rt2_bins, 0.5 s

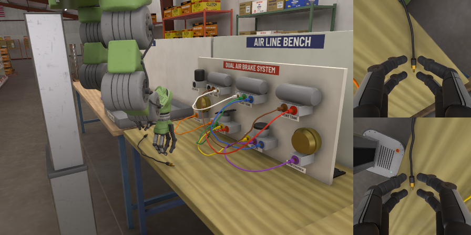R 303 131 870, 0 0 -100, 92 40 0, 18, tips 19 -17 147, 18 17 146, -18 17 146, -18 -17 146. L 337 510 869, 0 0 -100, -67 74 0, 19, tips 19 18 146, 18 -17 147, -18 -17 146, -18 17 146. Base. Camera -137 -919 1360, 42 86 -28, 89 -44 -4

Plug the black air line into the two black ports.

0 123 138 111 126 128 130 218 128 128 128 128 128 128 128 128 128 128 128 128 118 121 112 130 127 135 217 128 128 128 128 128 128 128 128 128 128 128 128 128 128 128
